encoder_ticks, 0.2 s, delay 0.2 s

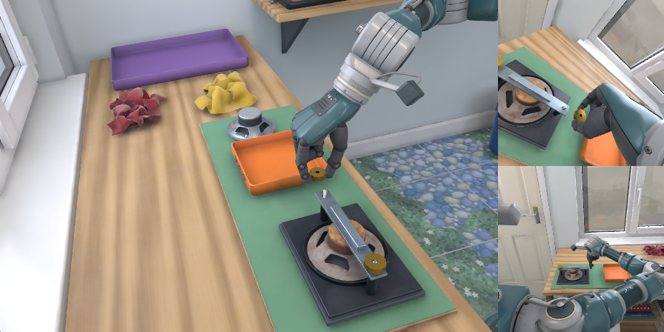R joints 81 53 -82 102 59 -65 47, 611 -174 97, 0 0 -100, 99 12 0, 10, tips 15 29 124, 15 65 126, 7 44 64, -10 41 58, -21 40 52. Torso joints 534. Camera 778 348 521, -8 -80 -59, -98 16 -8
2972,2648,1118,3205,2714,1304,2582,10,15,29,124,15,65,126,7,44,64,-10,41,58,-21,40,52,534

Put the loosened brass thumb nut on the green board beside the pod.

2901,2659,1101,3179,2658,1383,2583,0,16,45,119,18,46,120,7,44,63,-10,42,56,-21,41,52,535
